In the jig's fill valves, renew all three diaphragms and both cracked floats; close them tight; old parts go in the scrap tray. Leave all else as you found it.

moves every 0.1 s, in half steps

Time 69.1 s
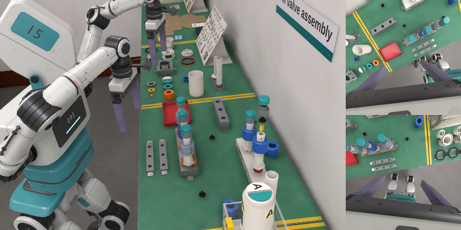C535 R449663480500600500475500403128e406610421 L472652576500600500475500403128e408612604

hold
hold
L501500503498498499500
L499500504497496498500
L499502509495492497500
L499504512492490494500
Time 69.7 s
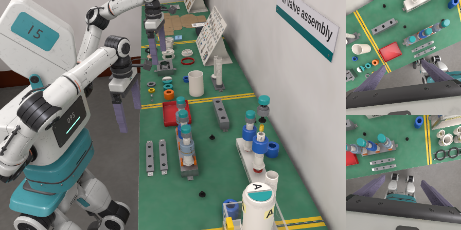C535 R449663480500600500475500403128e406610421 L472652577502600497479498402128e407613606

L500504514490488493500e479514520
L501504516488484492500e475514522
L501506516487482491500e475522529
L501510516482482490500e474530533
L503512514480480491500e474536533
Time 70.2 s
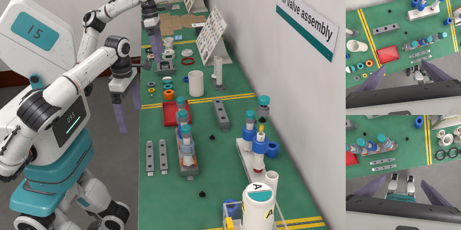C535 R449663480500600500475500403128e406610421 L473654582512598484494485401128e401619613

L505512511478478490500e474540533
L508514506475478490500e476544535
L510514500472480491500e482550534
L512514489471480492500e487556532
L515514479469482493500e491562530
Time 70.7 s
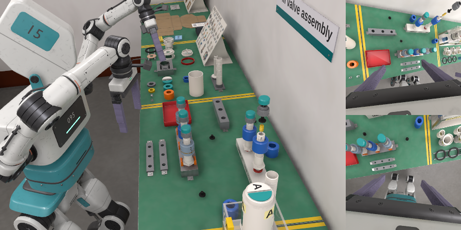C535 R449663480500600500475500403128e406610421 L475658581526589463512459409128e395633623

L516512470466484493500
L517510461466486496500
L516508453467490499500e515566517
L513508446466492503500e524570514
L513512443468496507500e533568508
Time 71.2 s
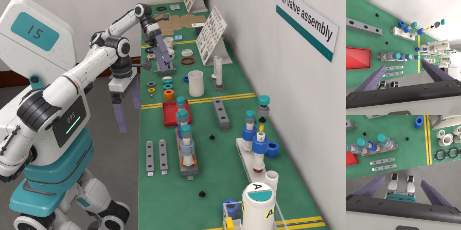C535 R449663480500600500475500403128e406610421 L480661568532573439521432430128e398652629

L509516438472500512500e542562502
L504520437479504517500e553554493
L500524437486508520500e561544486
Re499498502 L496528436493510524500e567536481
L492528434500512524500e570526476
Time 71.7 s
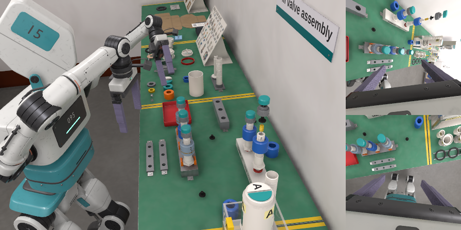C535 R449663480500600500475500403128e406610421 L480667551516567428530427439128e412665626

Re500500500 L489528429506514523500e574512466
Re502502501 L486526432511514522500e568498465
Re502502501 L483518440516514519500e566488461
L483514444521512515500e561478457
Re501500498 L484512450525510510500e556468458
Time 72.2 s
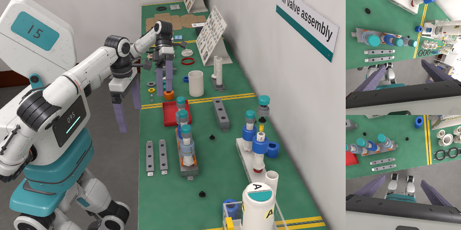C535 R449663480500600500475500403128e406610421 L475673533493579439534444424128e432664616

L484510457529508508500e550462457
L485508465530506506500e542456456
L488504472530504502500e534452458
L489500480530500499500e525448461
L492498487531498497500e518446464
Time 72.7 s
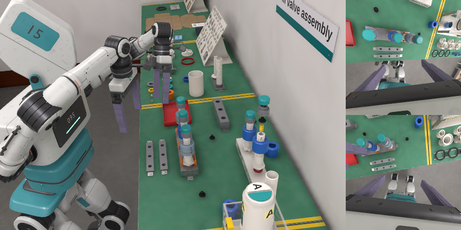C535 R449663480500600500475500403128e406610421 L472674525489593465533470410128e443652604

L495496494529496496500e512446465
L498494499528496495500e508452467
L498494503526496494500e504456469
L499492504523494494500
L501490506519494494500e499464477
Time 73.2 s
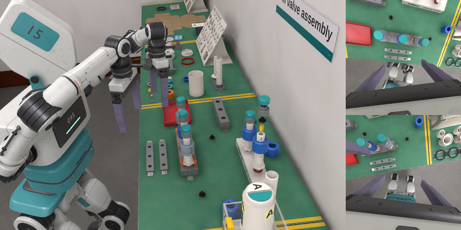C535 R449663480500600500475500403128e406610421 L471672525495599490536492407128e445639594

L501492506517494493500e494466484
L501492506515494493500e495474487
L501494506511496495500e498482489
L501496503
L500498500503500499500
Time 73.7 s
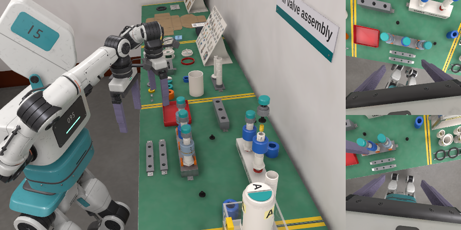C535 R449663480500600500475500403128e406610421 L472671527500600499540499408128e444632591

hold
L500500500
hold
hold
B500500501
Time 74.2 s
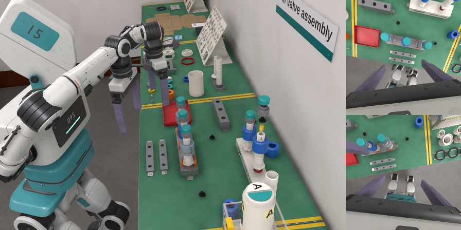C535 R449663480500600500475500403128e406610421 L472671527500600500539500408128e444632590

B500500507
B500500517
B500500527
L501500503 B500500537
B500500545
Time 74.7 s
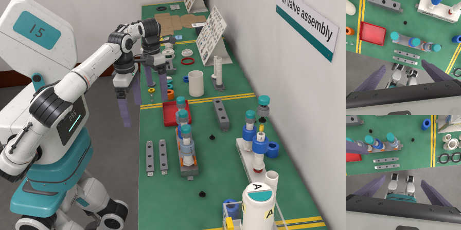C535 R451663489500600500484500401128e412610425 L468671538500600500548500412128e437632597

R501500503 L499500502500498500500 B500500553
B500500560
L499500502 B500500566
B500500570
B500500574
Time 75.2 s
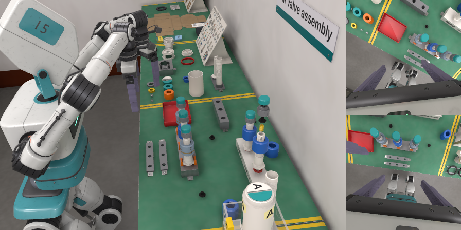C535 R450663513500600500509500400128e428610440 L455671564500600500569500428128e411632613

B500500577
B500500578
B500500577
B500500576
B500500574
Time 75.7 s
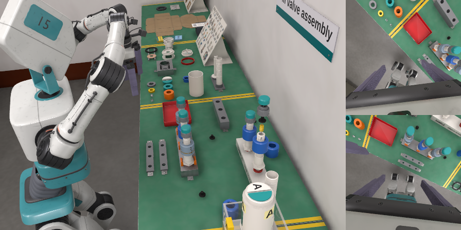C535 R442663539500600500539500408128e442610463 L431671590500600500587500452128e374632624

B500500570
B500500564
B500500558
B500500551
B500500544
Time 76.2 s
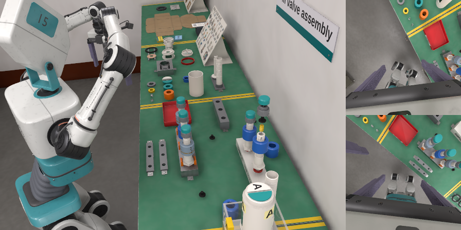C535 R430663557500600500559500419128e448610484 L408671604500600500596500473128e343632624

B500500535
L501500498 B500500525
R501500498 B500500515
L503500499500502500500 B501500506
R501500498 B509500501
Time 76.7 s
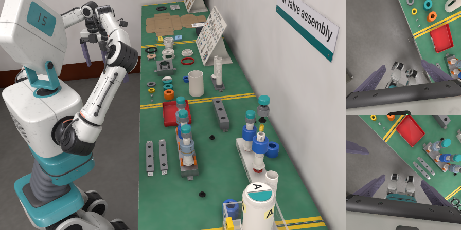C535 R426663562500600500564500423128e449610492 L401671607500600500598500479128e333632622

B523500499
L503502502 B537500500
B548500500
B553500500
B552500500
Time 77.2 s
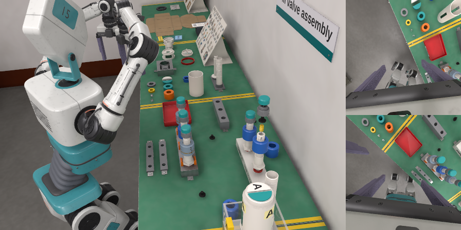C535 R445663577500600500564500423128e465610505 L419671622500600500598500479128e349632636

B545500500
B533500500
B517500500
B504500497
B498500488
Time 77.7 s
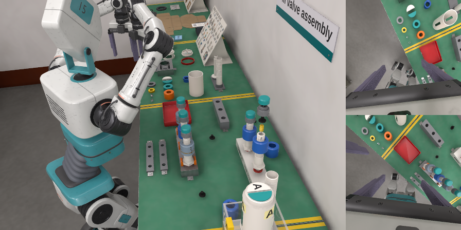C535 R454663585500600500563500423128e477610515 L430671630500600500597500478128e362632646

B498500475
L504500501 B500500462
B501500452
R503500499 L501500498 B500500443
R501500498 B500500435
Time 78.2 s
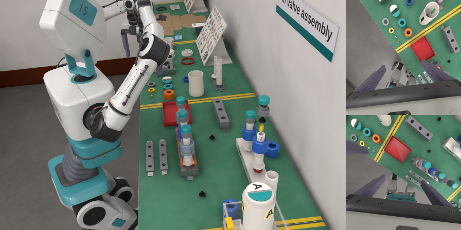C535 R464663571500600500549500413128e475610500 L448671620500600500592500461128e381632647

L501500498 B500500430
R501500498 B501500427
B500500426
B500500428
B500500433
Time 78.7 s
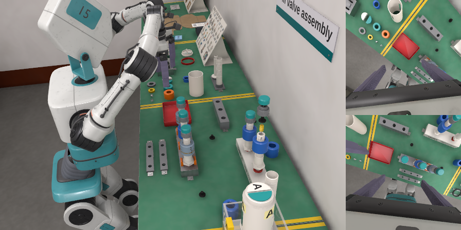C535 R475663547500600500522500403128e465610476 L473671599500600500577500437128e417632644

B500500439
B500500447
B500500457
R499500502 L499500502 B500500468
B500500481
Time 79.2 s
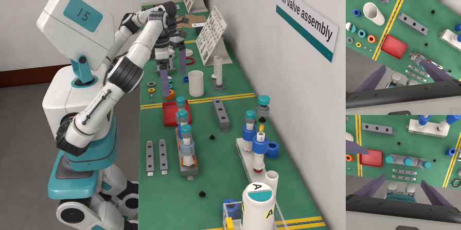C535 R478663531500600500505500400128e455610462 L485671583500600500566500424128e439632636

L499500502
R501500503 L498500503
hold
hold
hold
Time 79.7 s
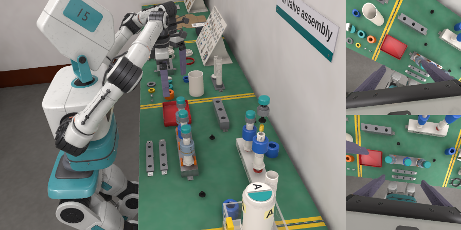C535 R478663531500600500505500400128e455610462 L485671583500600500565500424128e440632635

R510492482500508500497 L502490487500504500500e501484488
R522488462500516500460 L506482470500510500460e503468475
R535506439500524500460 L513498446500514500460e509462462
R544534426500530500460 L517522429500518500460e522474457
R545554424500532500460 L519540428500520500500e535494461
